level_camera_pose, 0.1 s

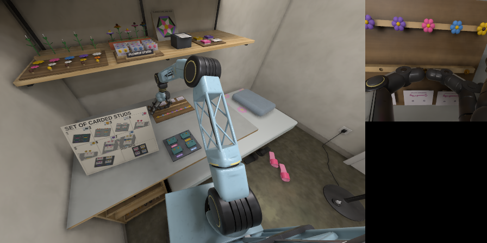R -163 692 819, -5 100 -3, -88 -6 -47, 1, tips 0 -15 157, 30 116 164, 0 10 160, -30 118 163. Base. Camera 1496, 0 72 69, 100 0 0
R459673455495600497412494453001t500500500i500500500m500500500r500500500 B500500500

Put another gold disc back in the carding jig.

R459673455495600497412494453000m500498500r500501499
